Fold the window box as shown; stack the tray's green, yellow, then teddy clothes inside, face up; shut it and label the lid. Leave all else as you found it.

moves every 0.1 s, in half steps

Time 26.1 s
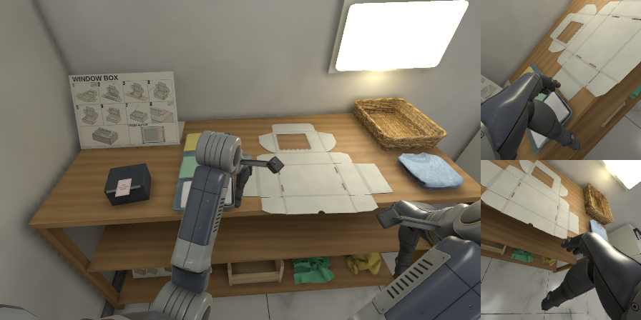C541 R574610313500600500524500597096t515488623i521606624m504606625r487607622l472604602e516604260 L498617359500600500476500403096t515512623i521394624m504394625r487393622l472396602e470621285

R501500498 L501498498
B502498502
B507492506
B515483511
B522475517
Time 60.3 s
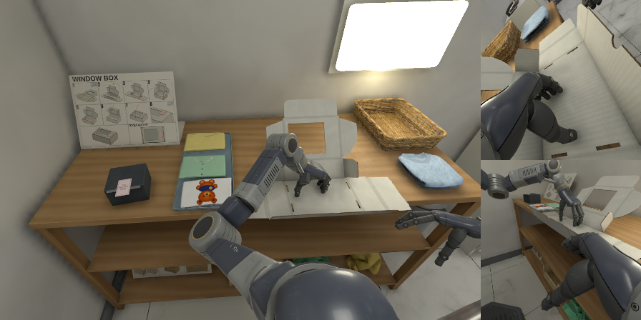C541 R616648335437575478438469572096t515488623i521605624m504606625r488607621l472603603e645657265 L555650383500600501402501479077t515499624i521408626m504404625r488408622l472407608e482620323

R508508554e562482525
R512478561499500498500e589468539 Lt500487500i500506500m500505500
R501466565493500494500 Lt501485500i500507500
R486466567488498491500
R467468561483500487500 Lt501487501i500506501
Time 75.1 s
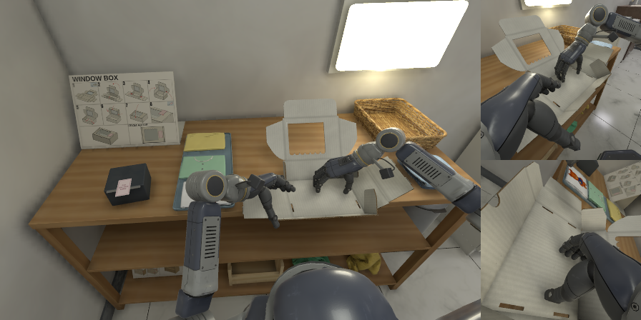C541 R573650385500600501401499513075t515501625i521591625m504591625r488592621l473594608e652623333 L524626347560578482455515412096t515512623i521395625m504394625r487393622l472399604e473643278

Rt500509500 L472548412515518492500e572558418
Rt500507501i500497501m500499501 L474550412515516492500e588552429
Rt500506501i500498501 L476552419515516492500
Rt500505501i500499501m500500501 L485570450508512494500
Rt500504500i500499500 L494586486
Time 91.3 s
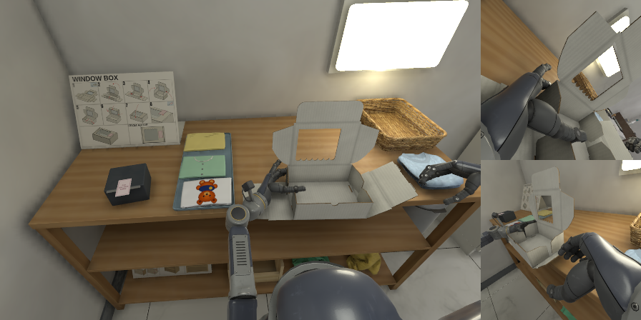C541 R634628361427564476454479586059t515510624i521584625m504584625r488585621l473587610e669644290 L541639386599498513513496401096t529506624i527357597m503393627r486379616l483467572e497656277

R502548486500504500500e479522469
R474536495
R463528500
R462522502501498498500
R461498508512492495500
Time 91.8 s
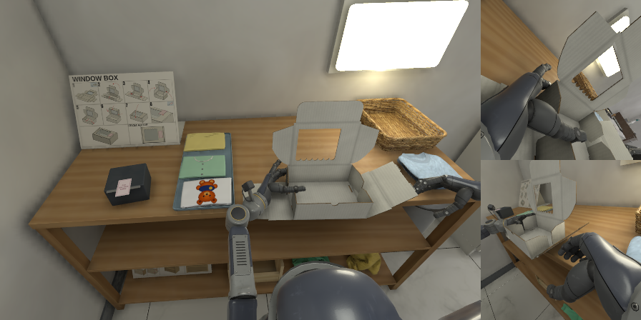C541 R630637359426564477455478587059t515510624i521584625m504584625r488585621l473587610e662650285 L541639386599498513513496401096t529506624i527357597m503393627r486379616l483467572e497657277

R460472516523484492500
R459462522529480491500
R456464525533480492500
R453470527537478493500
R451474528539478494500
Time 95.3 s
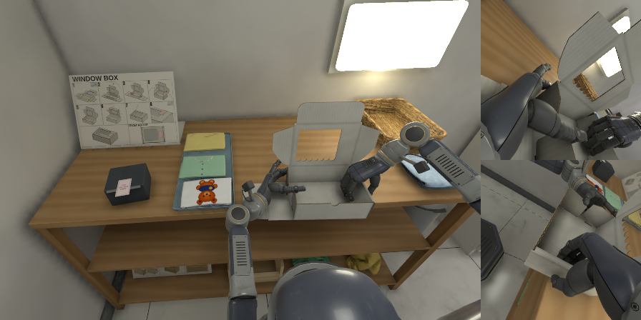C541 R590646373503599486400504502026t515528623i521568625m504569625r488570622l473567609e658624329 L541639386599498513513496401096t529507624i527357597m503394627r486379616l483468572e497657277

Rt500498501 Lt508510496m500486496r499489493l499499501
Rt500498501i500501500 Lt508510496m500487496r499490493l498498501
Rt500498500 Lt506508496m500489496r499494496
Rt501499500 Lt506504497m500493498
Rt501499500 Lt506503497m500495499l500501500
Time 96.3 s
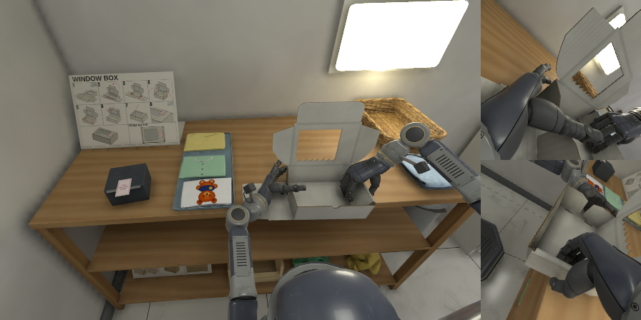C541 R590646373503599486400504502033t515523624i521571625m504572626r488571622l473574609e658624329 L542640385599501513513501401096t554515616i527357597m503371621r484366608l485470572e498657277

Ll497497501
Lt504500499
Rt500504500i500497500l500496500 Lt504500499l497496501
Ri500496500 Lt506499498l498497501
Rt500504500i500496500l500495500 Lt509499496l499499501
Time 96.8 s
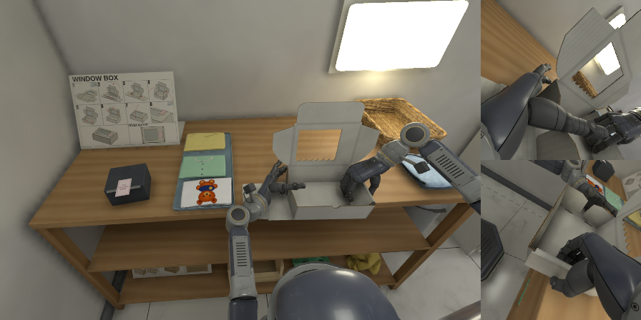C541 R590646373503599486400504502030t515526624i521570625m504572626r488571622l473571609e658624329 L542640385599501513513501401096t563515613i527357597m503371620r484366608l482465572e498657277

Rt500503500i500501500l500495500 Lt508498496l500502501
Rt500503500l500495500 Lt505499497l501504499
Rt501509498i500494499m500496499r500499500l500499500 Ll502504499
Rt502520494i500486497m500493498r500497499l500499500 Ll502504499
Rt503528489i499483495m500490497r500496499 Ll501503499
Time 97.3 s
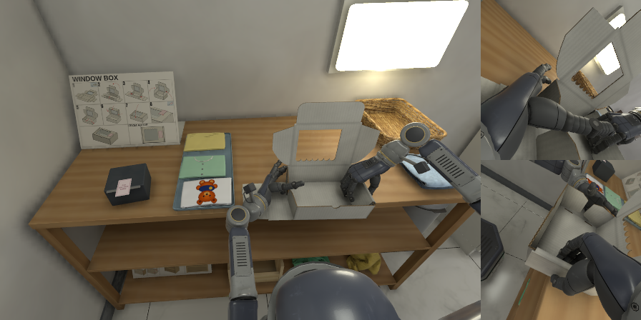C541 R590646373504599486400504502023t515530624i521566625m504569625r488570621l473566609e658624329 L542640385599501513513501401096t571513609i527357597m503371620r484366608l485469572e498657277

R496500501499500502500m500493498 Ll499501499
R494498498500500508500t503526489i499489496m500495498r500498500l500498500 Ll497498500
R494496498500498516500t502524490r500498500 Ll497497501
R497496497498498522500t502523491i500490497m500497499r500498500 Ll497496501
R499496498499498527500r500498500l500498500e509522475 Ll497496501
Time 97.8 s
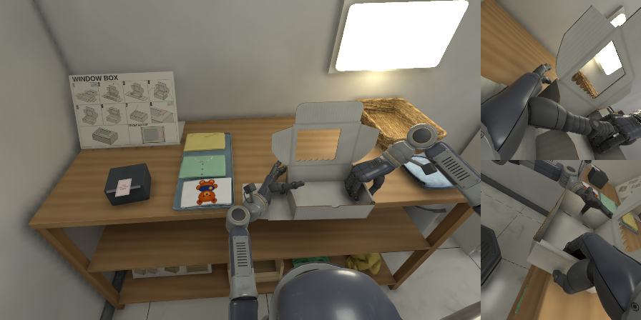C541 R592646373494599485400494501008t516538621i520560623m504562623r488566621l473564609e660627326 L542640385599501513513501401096t571513609i527357597m503371620r484366608l483467572e498657277

R501496498498498529500t502520492r500498500 Ll498497501
R501496498498496531500t502520492i500487496m501495499r500498500 Ll500500501
R501498496498496531500t501519492i500486495r500498500l500498500 Ll502503500
R503500497497498528500t501518493r500498500 Ll503503499
R504498499497500526500r500498500 Ll502504499
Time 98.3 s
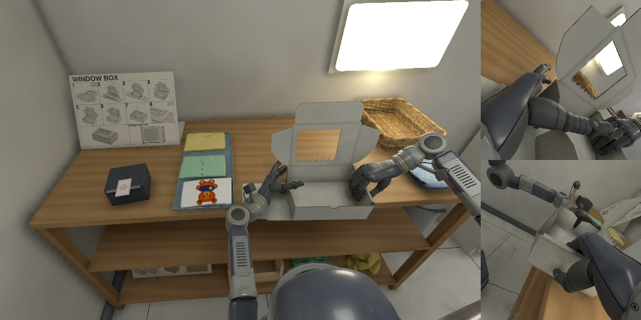C541 R592645371470594483405469498005t516540622i521560625m505560623r488563621l473564609e660633320 L542640385599501513513501401096t571513609i527357597m503371620r484366608l484467572e498657277

R508496502498502522500t501519492r500498500l500497499 Ll501504498
R508496502500504515500t501521491r500498500 Ll499503499
Ll497500500
Rt501521491i499487495r500498500l500499500 Ll496497501
Ll496497501
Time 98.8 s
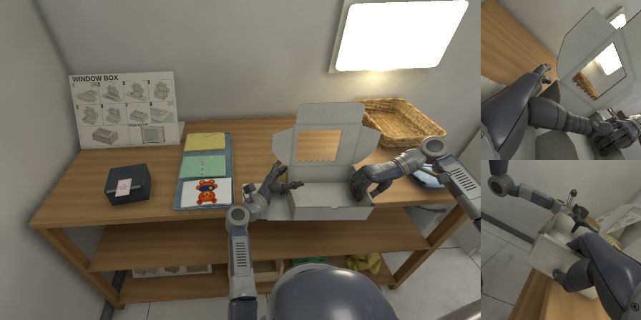C541 R592646371463591482407462497006t516539622i521560625m505560623r488560621l473564609e659635318 L541640385599501513513500401096t571513609i527357597m503371620r484366608l483469571e498657276

Ll497496501
Rt501520491r500498500l501498500 Ll498497502
Ll500498502
R508496510498500506500 Ll501501502
R507496519498498506500 Ll503503499
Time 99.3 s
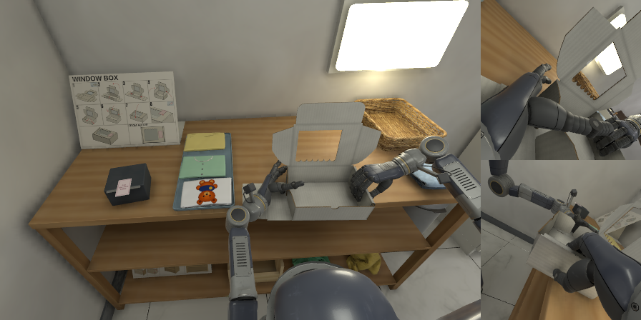C541 R592646372464591481407462496006t516539622i520560625m505560623r488559621l473565609e659635319 L542640385599501513513500401096t571513609i527357597m503371620r484366608l482465574e498657277

R506494522500496506500t500520492r500497499 Ll503503499
R505494520500496506500 Ll502503498
Ll500503497
R502496507498502506500 Ll498502497
R501496504 Ll496500498
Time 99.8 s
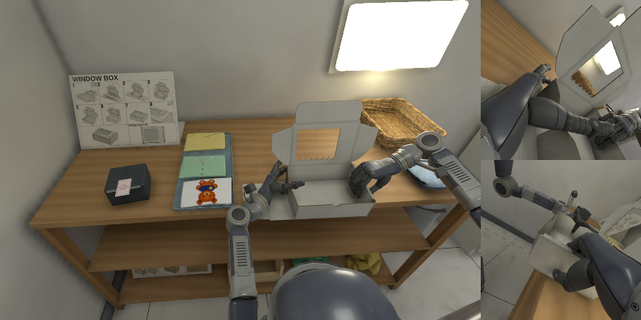C541 R593646375464591480408462492006t516539622i520560625m505559623r487558621l473565609e658632323 L542640385599501513513501401096t571513609i527357597m503371620r484366608l485470570e498657277

Ll496497501
Rt500515494i500490497l500499500 Ll496497502
Rt500505498i500497499m500499499r500499500 Ll497497503
Rt500499500i500501500m500501500r500501500l500501500 Ll499498504
Rt500498500i500502500m500502500r500502500l500502500 Ll501499504
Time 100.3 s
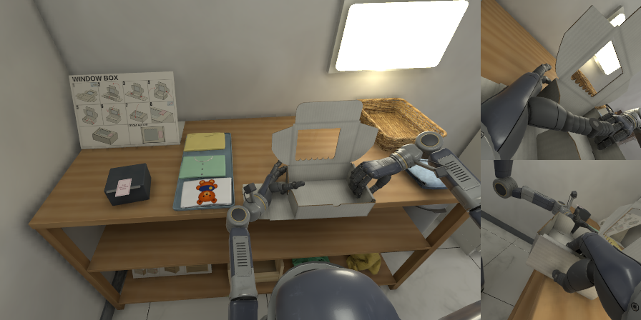C541 R593645375463591480408461492009t516537623i521561625m505560623r487559621l473565609e658632323 L542640385599501513513501401096t571513609i527357597m503371620r484366608l481465573e498657277

Ri500502500m500502500r500502500l500503500 Ll502501501
Ll503503499
R499498502498502499500 Ll502504498
R499496496486498490500r500500499 Ll500504496
R497494489475496479500t499500500i500498499r500499499 Ll498503495
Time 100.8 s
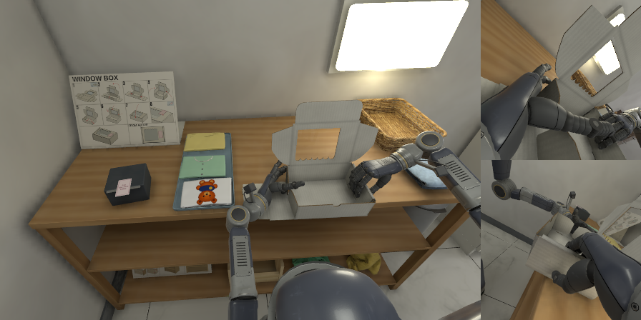C541 R593645375465590476408462494014t516535623i521564625m504563624r487562622l473568609e658631324 L542640385599501512512501401096t571513609i527357597m503371620r484366608l486469572e498657277

R494494486469494475500m500499499l500499500 Ll497501497
R494496484469494475500e493464533 Ll496498500
R494498484468494473500m500499499l500499500 Ll496497501
R494500484469496475500t501501500l500499500 Ll497497502
R494508490481496485500i499498500 Ll499497504
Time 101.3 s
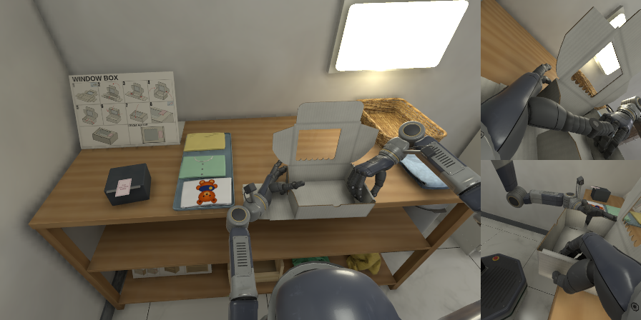C541 R593644369488585449401484497013t515535623i521563624m504563623r487562621l474567609e654622332 L542640385599501513513500401096t571513609i527357597m503371620r484366608l481467570e498657277

R499520498i499499500r501498499 Ll500497505
R500526500 Ll501499504
R500532500 Ll502502501
R500540500i501500500m500500501 Ll502504499
R501544498t499501499r500499500 Ll501504497
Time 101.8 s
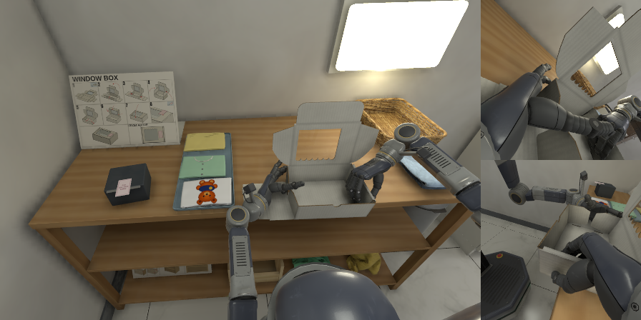C541 R592646369490587451401485494013t517534623i520563625m504563623r488561620l473566609e654623332 L542640385599501512512501401096t571513609i527357597m503371620r484366608l484467575e498656277

R502542499m500499500 Ll500504495
R503538497m500498500 Ll498503494
R503522497t498502499r499499500 Ll497501497
R503506497t498503499 Ll496498500
R501494496 Ll497497502
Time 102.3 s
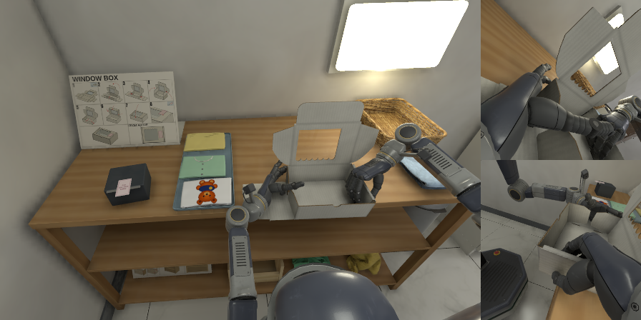C541 R593646369490587452401486494013t515534623i521563625m504562624r487561621l472566609e654623332 L542640385599501512512501401096t571513609i527357597m503371620r484366608l483470569e498657277

R501484498m500498499r500499500 Ll498496502
R501486498 Ll500496504
R498492499 Ll500497506
Rt501502500r501499500 Ll501499504
Rm500498499 Ll501502501
